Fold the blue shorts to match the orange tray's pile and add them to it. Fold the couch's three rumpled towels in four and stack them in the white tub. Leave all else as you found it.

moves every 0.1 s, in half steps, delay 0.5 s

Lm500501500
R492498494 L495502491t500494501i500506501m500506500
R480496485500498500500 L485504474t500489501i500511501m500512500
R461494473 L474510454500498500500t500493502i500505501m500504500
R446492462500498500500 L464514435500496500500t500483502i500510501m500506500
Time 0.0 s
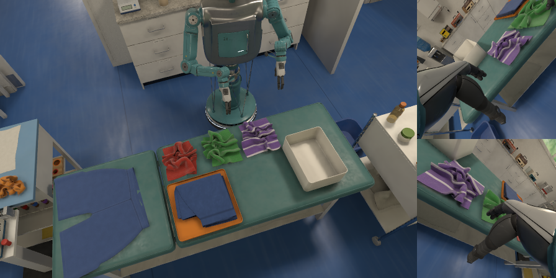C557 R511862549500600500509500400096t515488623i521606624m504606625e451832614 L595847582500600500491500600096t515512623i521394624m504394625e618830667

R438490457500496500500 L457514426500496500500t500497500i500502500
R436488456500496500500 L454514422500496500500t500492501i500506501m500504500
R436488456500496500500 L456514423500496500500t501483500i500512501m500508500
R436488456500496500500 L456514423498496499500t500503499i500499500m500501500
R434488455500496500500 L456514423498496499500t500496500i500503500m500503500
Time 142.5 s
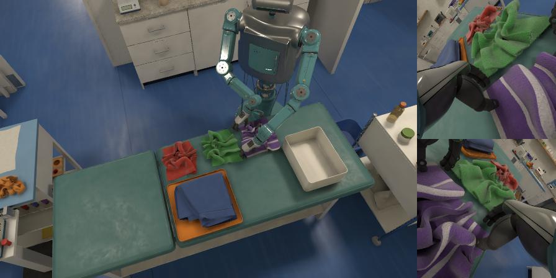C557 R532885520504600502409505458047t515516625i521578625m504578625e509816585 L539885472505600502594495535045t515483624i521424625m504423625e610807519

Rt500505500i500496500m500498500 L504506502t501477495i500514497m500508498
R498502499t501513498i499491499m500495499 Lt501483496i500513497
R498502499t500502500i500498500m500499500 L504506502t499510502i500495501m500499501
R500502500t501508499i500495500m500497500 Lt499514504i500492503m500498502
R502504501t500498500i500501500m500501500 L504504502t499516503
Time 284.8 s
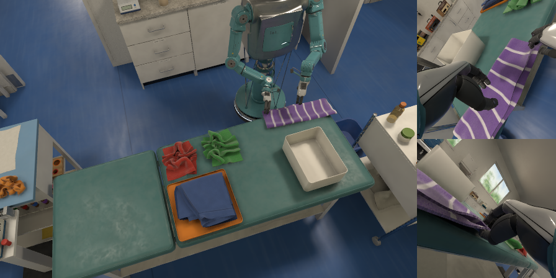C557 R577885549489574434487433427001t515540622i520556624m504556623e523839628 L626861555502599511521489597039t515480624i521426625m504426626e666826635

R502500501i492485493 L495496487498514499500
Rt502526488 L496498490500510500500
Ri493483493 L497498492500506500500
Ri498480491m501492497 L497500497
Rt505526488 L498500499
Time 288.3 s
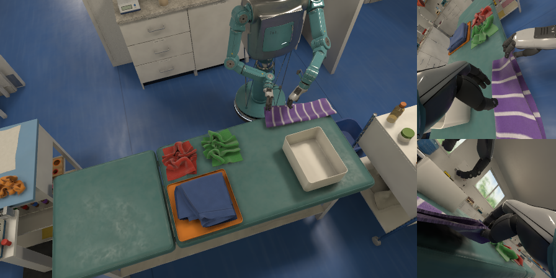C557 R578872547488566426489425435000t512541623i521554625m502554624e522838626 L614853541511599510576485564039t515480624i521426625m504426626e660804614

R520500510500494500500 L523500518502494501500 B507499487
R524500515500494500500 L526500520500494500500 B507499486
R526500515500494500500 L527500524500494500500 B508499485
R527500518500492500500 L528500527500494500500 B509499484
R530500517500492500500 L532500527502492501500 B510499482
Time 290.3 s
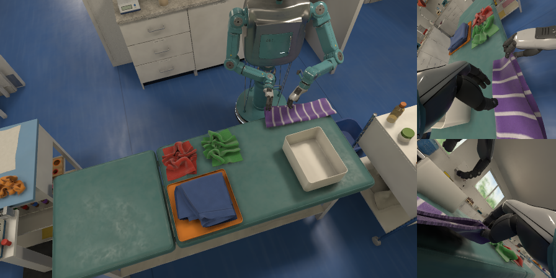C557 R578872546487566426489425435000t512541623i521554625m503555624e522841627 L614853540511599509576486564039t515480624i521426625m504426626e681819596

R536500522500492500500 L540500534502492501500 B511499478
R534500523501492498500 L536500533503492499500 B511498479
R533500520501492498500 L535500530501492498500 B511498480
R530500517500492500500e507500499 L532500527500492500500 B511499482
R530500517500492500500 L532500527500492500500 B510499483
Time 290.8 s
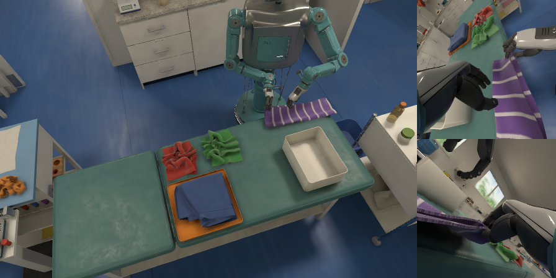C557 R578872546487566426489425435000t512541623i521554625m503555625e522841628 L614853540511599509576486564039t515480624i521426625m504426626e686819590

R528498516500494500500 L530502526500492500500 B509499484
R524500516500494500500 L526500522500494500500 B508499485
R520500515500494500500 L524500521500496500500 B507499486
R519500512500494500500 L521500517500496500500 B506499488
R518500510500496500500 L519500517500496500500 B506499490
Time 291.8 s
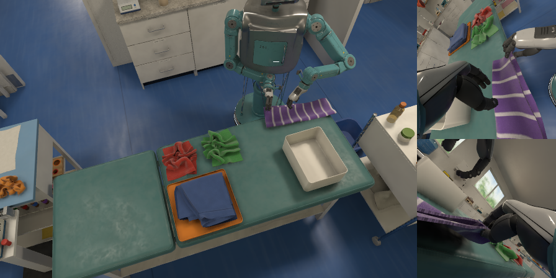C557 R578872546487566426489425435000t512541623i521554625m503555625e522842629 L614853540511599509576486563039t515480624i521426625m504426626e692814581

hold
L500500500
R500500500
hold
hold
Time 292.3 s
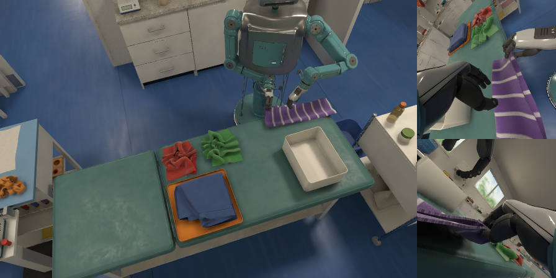C557 R578872546487566426488425435000t512541623i521554625m503555625e523842629 L614853540511599510576486563039t515480624i521426625m504426626e693813579

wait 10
L485500494502506496500t500501500i500498500m500498500
R502498501 L470500488503510493500t500504500i500496500m500496500
L452502480507516488500
R501496503 L438504476509522484500i500498500
R501496503 L430502475510526482500t500501500
R501496503 L428502476510526482500
R502496501500498500500 L426504480510524482500
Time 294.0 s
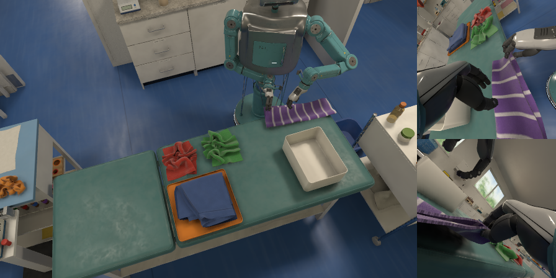C557 R578872546487566426488425435000t512541623i521554625m503555625e523842629 L612853539512599510578484561040t515481624i521425625m504425626e689815576

R502496501 L425506482510522480500
R502496501 L421514482509518478500
R502496501 L416524484508512475500
R502496501 L414534488509510473500e377472468
R502494501 L417544487510510472500e376462474
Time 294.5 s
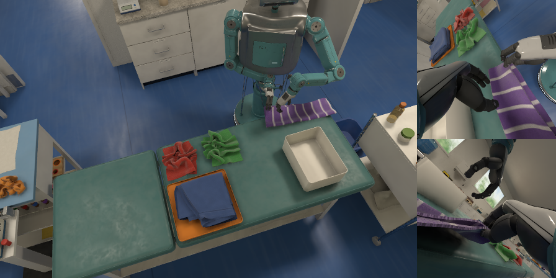C557 R579871547487566426488425435000t512541623i521554625m503555625e523842629 L596854534529595514585467542046t515484624i521423625m504422626e664818560

R502494501 L431554488507508473500e382466492
R500494500 L447560493506506476500e394470505
R500494500 L465562501505504483500e416474510
R501494498 L477564503504502486500e431478514
R503496499 L488554504501500492500e446484514
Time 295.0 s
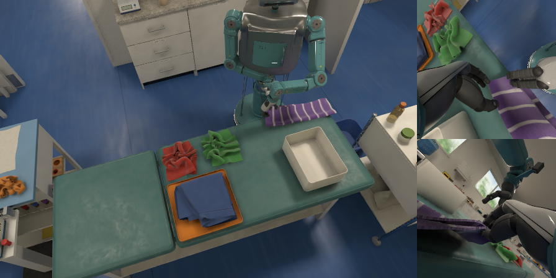C557 R579870547487566426489425435000t512541623i521554625m503555625e523842629 L575860530552583518579445526046t515484624i521423625m504422626e632812550

R501496498 L493540501500500496500e462488514
L497522501501500498500e479494509
R500500500
hold
hold
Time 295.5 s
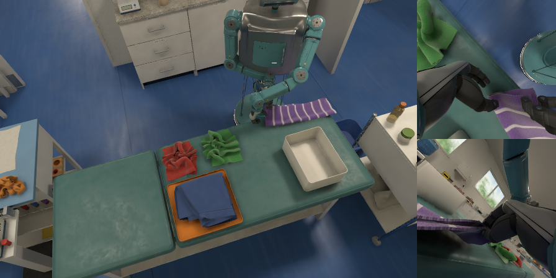C557 R579869547487566426489425435000t512541623i521554625m503555625e523842630 L565875529568571519568429519046t515484624i521423625m504422626e610805553

hold
hold
hold
hold
hold
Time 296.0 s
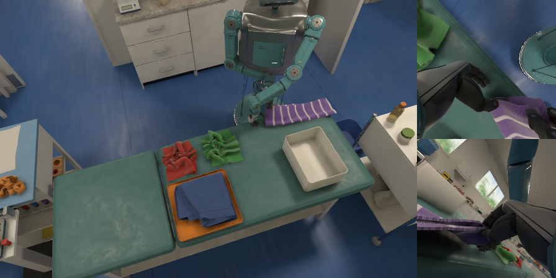C557 R580868547488566426489425435000t512541623i521554625m503555625e523842629 L564879530569570520567428519046t515484624i521423625m504422626e607804554

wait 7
R500498500
R501494503 L504500506499500497500t500506500i500494500m500494500
R500488504 L506498511500500496500t500510500i500490500m500490500
R502486505 L509496515502498496500
R503486503 L509496515502498496500
R503486503 L509496515502500496500
R500488504 L507496514502500496500
R501492503 L505498509
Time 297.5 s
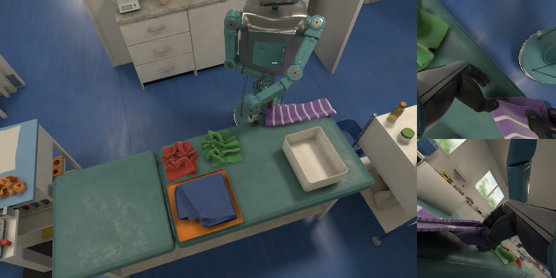C557 R580867547488566426489425435000t512541623i521554625m503555625e522842630 L565878531570569520566427519056t515488624i521418626m504417626e608805554

hold
R500500500
hold
hold
hold
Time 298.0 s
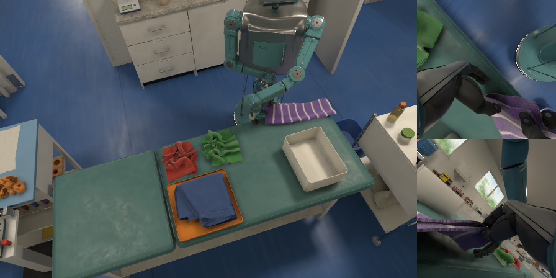C557 R580864548488566426489425435000t512541623i521554625m503555625e522842631 L567877534572567521564425519066t515494624i521413625m504413626e611806553

hold
L506500502t500499500i500501500m500501500
L513500505501502498500t500498500i500502500m500502500
L517502505t501495500
L517502505t500498500m500502500
L517502505t500496500i500502500
L516502504t500498500i500503500m500503500e522500490
L516502504t500497500i500502500m500501500e519498491
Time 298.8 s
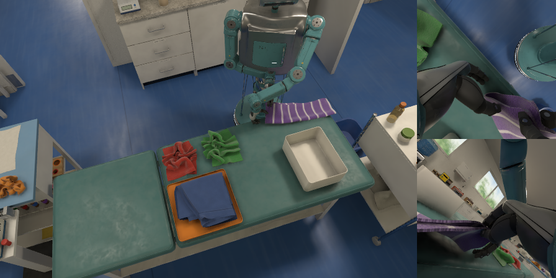C557 R580864548488566426489425435000t512541623i521554625m503555625e522842631 L568877535572566521564425518064t515493624i521414625m504413626e612807553

Rt507528486 L516500504t501491500i500506500m500504500
L513502505t500498500i500503500m500504500
L509504504t500493499i500505499m500504499
L508504501t499500500i500502500m500502500
L508502501t500497500i500503500m500502500
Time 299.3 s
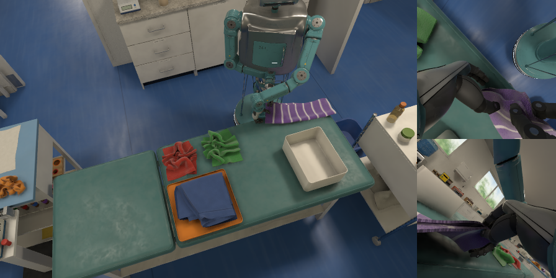C557 R580864548488566426489425435000t512541623i521554625m503555625e522842631 L572878536572566520563425518057t515488624i521417625m504416626e618808551

L507502503t501488498i500509499m500505499
L507504503t500497500i500504500m500505500
L507504503t500499500i500503500m500505500
L508504501t500498500i500502500m500501500
L508504501t501483497i500511498m500505499
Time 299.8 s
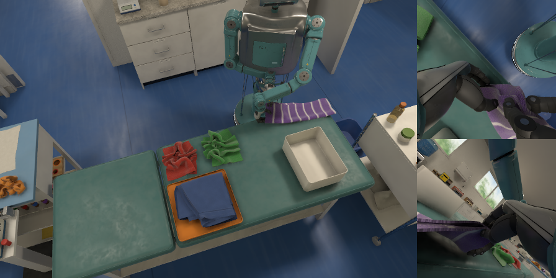C557 R580864548488566426489425435000t512541623i521554625m503555625e522842631 L575879537572566520563425518046t515483624i521422625m504421625e621808550

L507504503t502471491i499519495m500508497
L506502502t503472490i499518495m500510497
L504500502t502481493i500514496m500509498
L504500500t502487495m500507499
L504500502501500498500t502486495i500512497m500505500
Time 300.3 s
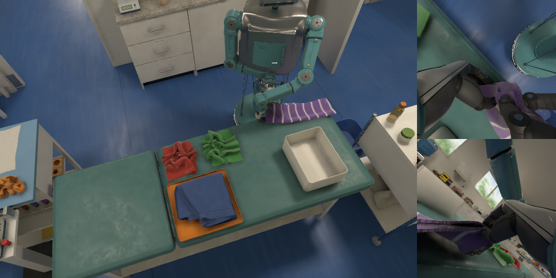C557 R580864548488566426489425435000t512541623i521554625m503555625e522842631 L577879537572566521563425518029t516473623i521431624m504427625e623809550

L504500502m500505499
L504500502t501485494i499514496m500505499
Lm500506499
L504500502t501484493i499515495
L504500502t501482492i499515494m501506498
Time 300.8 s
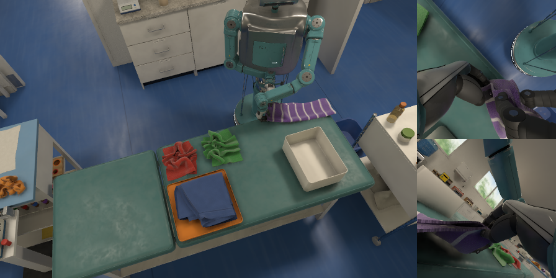C557 R580864548488566426489425435000t512541623i521554625m503555625e522842631 L578880537572566521563425518003t517457620i521441623m504438622e625809550

Lt501480491i499517493m501507498
L502500501t502478490i499518493
L504500502i499519492m500507497
L504498502499500502500t502477489m500508497
Li499520492
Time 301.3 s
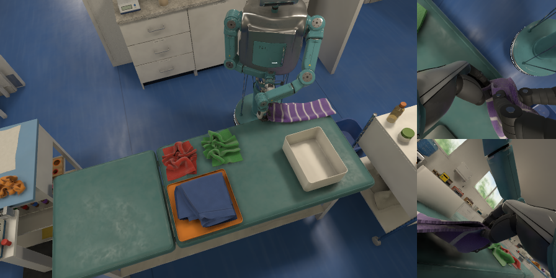C557 R580864548488566426489425435000t512541623i521554625m503555625e522842631 L580880538573565521563424518001t517458621i521442624m504441623e626810550

L503498499498498504500
L504500500t501476488i497520491
L502500501499500502500m500508496
Lt499474487m500508496
L500500500
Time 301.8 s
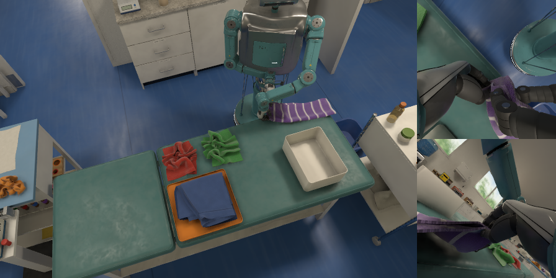C557 R580864548488566426489425435000t512541623i521554625m503555625e522842631 L580879538572566520563425518000t518457622i523442625m504442624e627810550

hold
Li494520491
hold
hold
Lm501508496
hold
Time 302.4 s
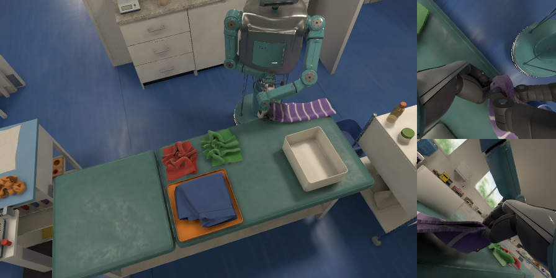C557 R580864548488566426489425435000t512541623i521554625m503555625e522842631 L580879538571567520564426519000t520458622i526443625m504443624e629810549

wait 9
R501500503t506525489i499481491m502491496
R502502505499502502500t505513495i500490495m502496498
Rt504497500i500503499m501504500
R500500504t503495501i500503500m501502500
R498500504498500499500t503489501i499509500m501507500
Rt503492501i500505500m500504500
R500500504497500501500t502490501i500508500m500507500
R503500508497500501500t500497500i500503500m500503500
R502500510t499498500i500503500m500503500
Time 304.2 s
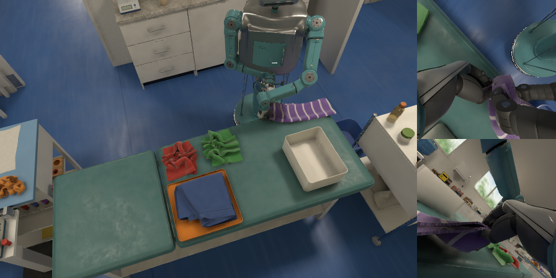C557 R580864549486566426489425435005t514538623i521557625m504558625e523842631 L581879538571567520564426519000t520458622i526443625m504443624e629810549

R502500510498500499500t499499500m500502500
R502500512t499499500
R503500514497500501500i500501500m500502500
R503498514t500499500i500501500
R502498516
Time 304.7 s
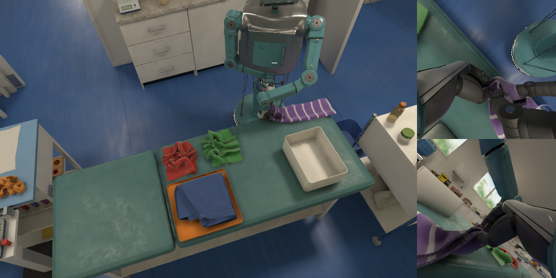C557 R581864551486564425489423437022t516528624i521565625m504565625e523842632 L581879538571567520564426519000t520458622i526443625m504443624e629810549

R502498516
R504498517t500499500i500501500
R504498517
R502498516i500501500m500501500
R501498513
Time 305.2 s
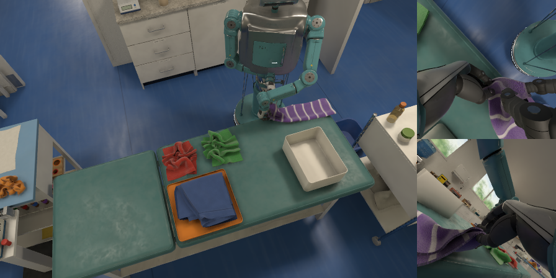C557 R581864554486563424489422438025t515527624i521567625m504567625e523842634 L581879538571567520564426519000t520458622i526443625m504443624e629810549

R501500509502500501500
hold
hold
R500500500
hold
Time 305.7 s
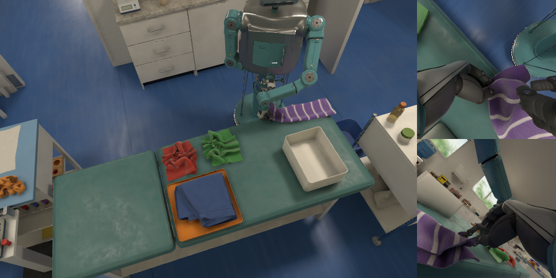C557 R582863558486563424489422438027t515526624i521568625m504568625e523842636 L580879538571567520564426519000t520458622i526443625m504443624e629810549

hold
hold
hold
hold
hold
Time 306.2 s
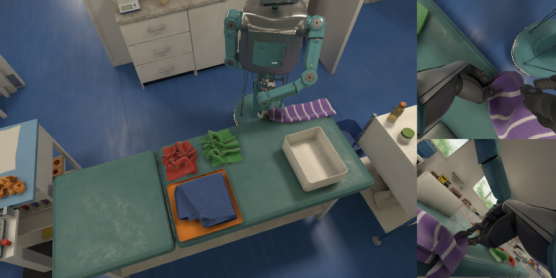C557 R582863559486564424489423437027t515526624i521568625m504568625e523842637 L580879538571567520564426519000t520458622i526443625m504443624e629810549

hold
hold
Le500520515
Le498538530
Le495544537
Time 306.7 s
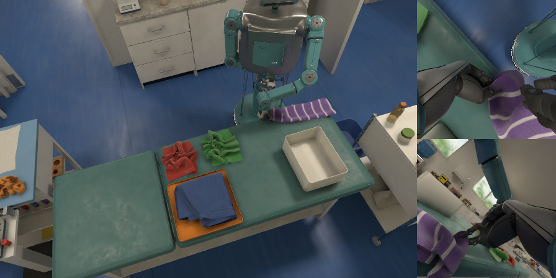C557 R582863559486564424489423437027t515526624i521568625m504568625e523842637 L580879538571567520564426519000t520458622i526443625m504443624e629810549

Le493540538
Le487538540
Le485534541
Le480532542
Le479528541
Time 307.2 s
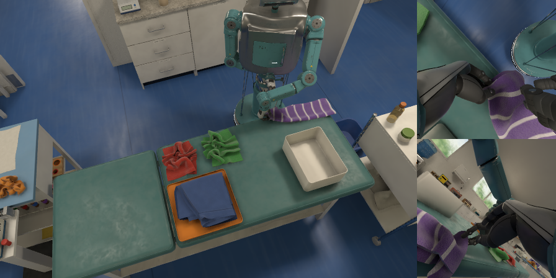C557 R582863559486564424489423437027t515526624i521568625m504568625e523842637 L581879538571567521565426519000t520458622i526443625m504443624e628816554

R497500501501498498500 L502494501499500502500e486522533
R493498501501494498500 L507480499498502506500e512512512
R484500502503490499500 L512464498495502511500e541504491
R471500501503484499500 L520448498495500517500e566498478
R464500498505484498500 L528440501493500523500e582492476
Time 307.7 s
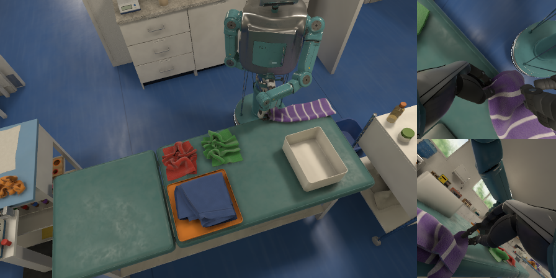C557 R582863559486564424489423437027t515526624i521568625m504568625e523842637 L581879538571567521565426519000t520458622i526443625m504443624e624825565

R457498495509488499500 L537438505494500524500e587486478
R454496491511490500500 L543438507495500522500e585486484
R448494489511492500500 L548440509495500522500e583488494
R444492488511492500500 L552444511495500522500
R442488484511492500500e435476490 L556450511496498520500
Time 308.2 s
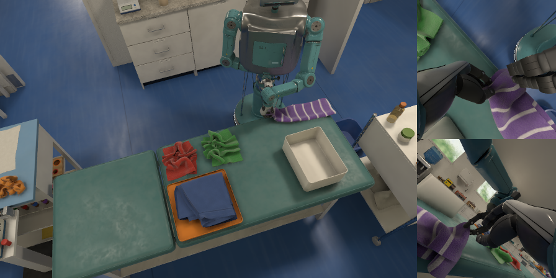C557 R577863559495566425495425434027t515526624i521568625m504568625e512842637 L584869538562577517574436522000t520458622i526443625m504443624e636826563

R442490484513494499500e436474488 L560458512496500520500
R442490482515496500500e441472490 L561466510495502522500
R442490482517498501500e447472491 L563472509494502524500
R440490482519502501500e453472489 L565476510494502526500
R439490479520504500500e454472485 L570478510495504528500
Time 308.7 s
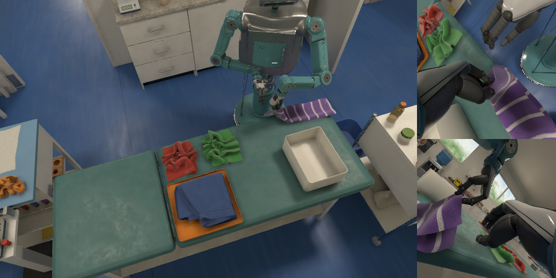C557 R563862557501573432500432427027t515526624i521568625m504568625e495837637 L597855540545589512585454525000t520458622i526443626m504443624e658824563

R440488477520504500500e456468481 L573480511495504528500
R440488477522504500500 L573484511494504526500
R440488477522504500500 L573488511494504526500
R442490478522504500500 L574494509495504528500e580438590
R447490478519504501500 L572498509493502527500m500509497e560448595
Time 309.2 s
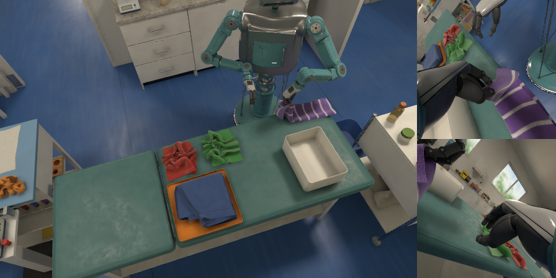C557 R548860552501583445501445417027t515526624i521568625m504568625e481829634 L613847543523597506594476524000t520457622i527443626m504443624e683819575

R450490479517506501500 L572506510494502526500e536470595
R452488480515508500500 L572514510494500524500
R456488481516508498500 L572522509494500524500t499474487
R456488481515508500500 L574528509494500524500i493521490m501509495
R459490483515508500500 L572532510494500524500
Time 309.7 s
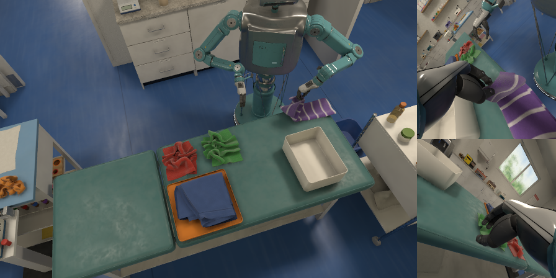C557 R532857547500592461498461408027t515526624i521568625m504568625e471820629 L631844545498600500598502522000t520457622i527443626m504443624e705805598

R464490483513508499500 L567534511494500524500i494522490
R466492483513506499500 L563536509494500524500
R469494487513506499500 L561538510495500522500
R472494490509506499500 L557542509496500520500
R475496492509504499500 L554546510496502520500
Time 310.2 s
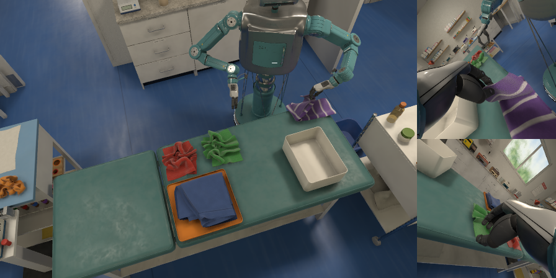C557 R521854543498597475491475404027t515526624i521568625m504568625e466813624 L649850547475597494594525521000t519456622i524442626m504443624e704808619

R479498493509504499500 L550548510496502520500i501524489
R483496493507504499500 L543546507495500517500
R487496495504504500500 L533540505496500514500
R491498496504502500500 L524532506499500508500
R494500498 L516522502500500504500
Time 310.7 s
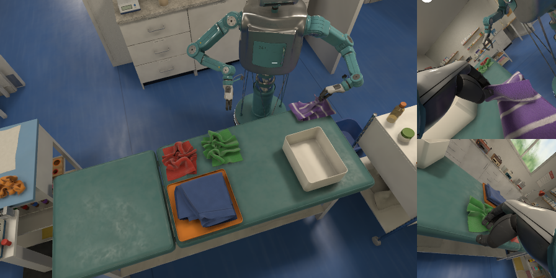C557 R513853540498599484486484402027t515526624i521568625m504568625e463810622 L663859549457590490588544520000t517456622i519441626m504444624e700813624

L508510501
L502502501500500500500
hold
L500500500
hold
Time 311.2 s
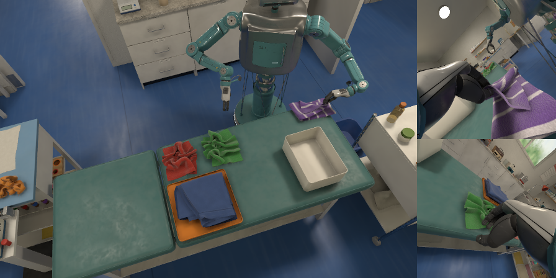C557 R510852539499599490484490402027t515526624i521568625m504568625e462808621 L672869551445583488581556518000t517456622i519441626m504444624e696818618

hold
L501494503
L503484503
L503476508
L504472510
L505476515
L505484519499500502500
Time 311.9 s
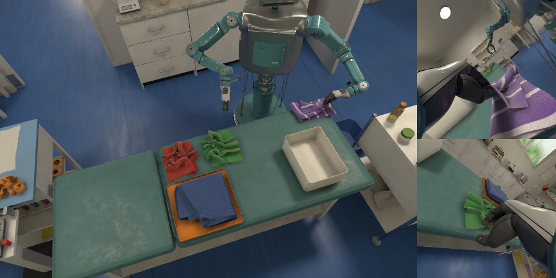C557 R509852539499599490484490402027t515526624i521568625m504568625e462808621 L672869551445583488581556518000t517456622i519441626m504444624e696818619

L505492528
L505496535e501488529
L506496537499500502500e500488530
L506498537500500504500e498490530
L505502528e496496520
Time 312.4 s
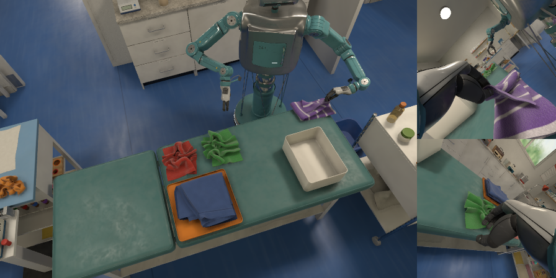C557 R510852539499599490484490402027t515526624i521568625m504568625e462808621 L673863554445583488581556518000t517456622i519441626m504444624e697816623

L506504518
L507514509498500504500
L508528501500500506500
L509532493500500506500
L508528486498500506500
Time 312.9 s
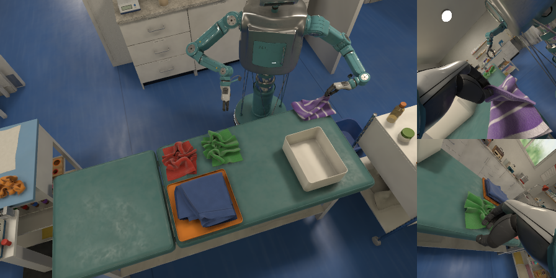C557 R510852539499599490484490402027t515526624i521568625m504568625e462808621 L675862563444582487580558518000t517456622i519441626m504444624e697814630

L508522482498500504500
L507520477500500504500
L509522473500500504500
L508522475498500504500
L507522477
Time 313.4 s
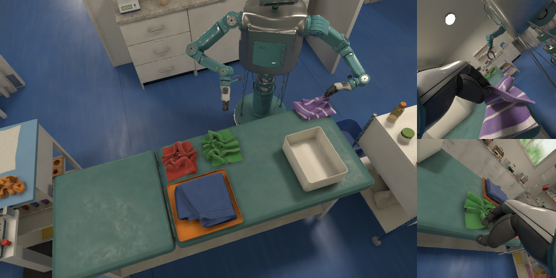C557 R510852539499599490484490402027t515526624i521568625m504568625e462807621 L677868564440579487577561518000t517456622i519441626m504444624e696817626

L507524479499500502500
L506522481
L504520484
L503514488500500500500
L502510490
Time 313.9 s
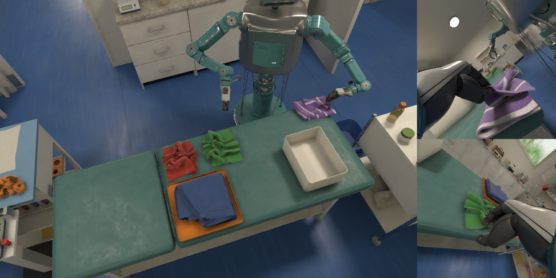C557 R510852539499599490484490402027t515526624i521568625m504568625e462807621 L679873557437576486574565517000t517456622i519441626m504444624e695820615

L502506494
hold
hold
L501500498498494506500
L503500497496488509500t502480491i501520492m500506497
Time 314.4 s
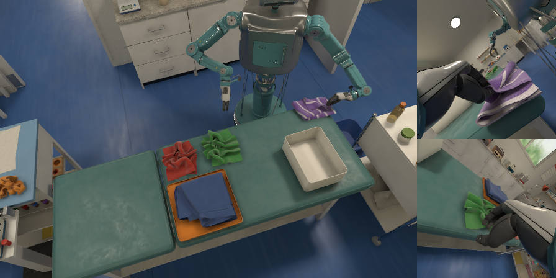C557 R510852539499599490484490402027t515526624i521568625m504568625e462807621 L680878553436575486573566517000t517456622i519441626m504444624e693821606

L503500499498490510500t500495498i502509496m500501499
L504498502499496508500t499507502i502501499m500497501
L507498503498500506500t498513502i501496499m500494501
L510498502498500506500i500498500m500497501
L512496503498500506500t498511501i500494500m500495500
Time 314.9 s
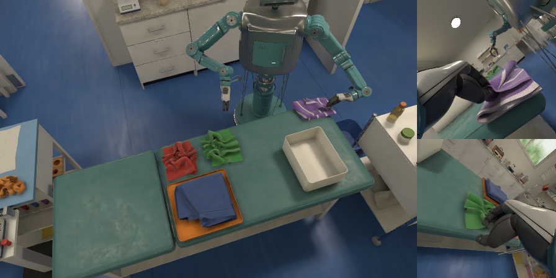C557 R510852539499599490484490402027t515526624i521568625m504568625e462807621 L680879553434573483571568518000t517456622i519441626m504444624e692822605

L512496503t499504500i500498500m500498500
L513496505501500503500t500502500i500497500m500497500
L514496504t500501500i500497500m500497500
L514496504499500502500
L514496504t500502500
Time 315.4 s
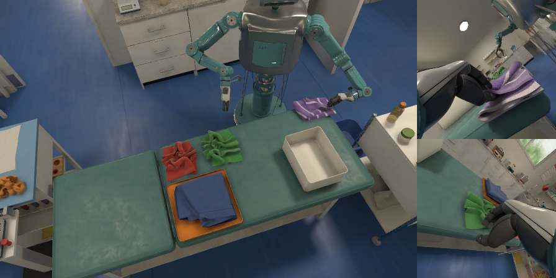C557 R510852539499599490484490402027t515526624i521568625m504568625e462807621 L681878553431569480566572519013t515467624i521439625m504439625e692822602

L514496504
L514496504i500499500m500499500
L512492503
L512488503
L511488505501502498500
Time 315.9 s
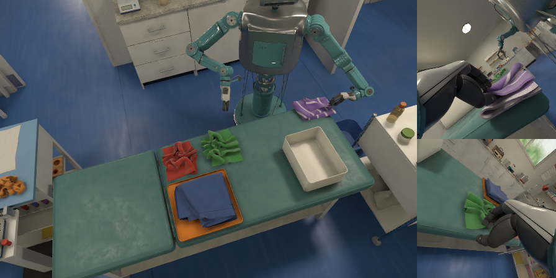C557 R510852539499599490484490402027t515526624i521568625m504568625e462807621 L685877554429567479564574518022t515472624i521434625m504434625e693820596

L511490505
L512490503501500498500
L510488502501500498500
L506488500502500494500
L500484500503500488500e519492564
